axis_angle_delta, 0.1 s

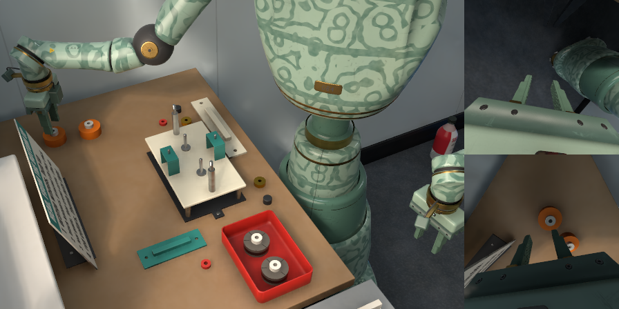R 236 -672 83, -1 2 -100, -97 -23 1, 41. L 273 278 39, 0 0 -100, -60 -80 0, 40. Base. Camera 1163 128 1059, -68 -23 -69, -32 95 0

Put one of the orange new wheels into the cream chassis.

right position: -0.8 -1.4 -1.8; rotation: -0.10 -0.02 -0.99 4.4
left position: 0.0 0.0 0.0
base: 0.0 0.0 0.0
